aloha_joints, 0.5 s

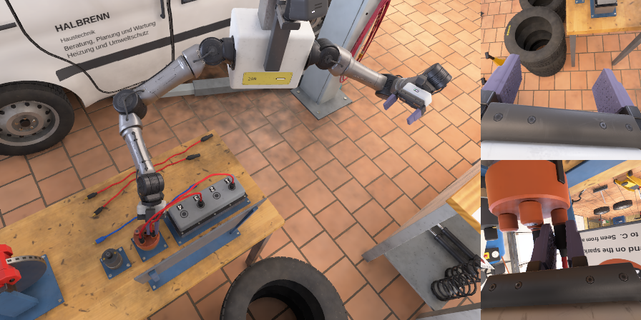R joints 47 62 -58 85 49 -41 33, 634 -482 144, 71 -3 -70, 4 100 0, 16. L joints 18 65 29 117 114 -91 140, 388 411 476, 45 -71 -55, -89 -36 -27, 94. Torso joints 358. Camera 1040 -337 1263, -52 16 -84, 12 99 11
[0.307, 1.133, 0.499, 2.038, 1.996, -1.587, 2.444, 1.00, 0.828, 1.082, -1.017, 1.482, 0.855, -0.709, 0.580, 0.17, 0.358]

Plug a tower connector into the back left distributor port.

[0.308, 1.135, 0.498, 2.037, 1.997, -1.587, 2.444, 1.00, 0.833, 1.077, -1.019, 1.477, 0.866, -0.720, 0.573, 0.33, 0.358]
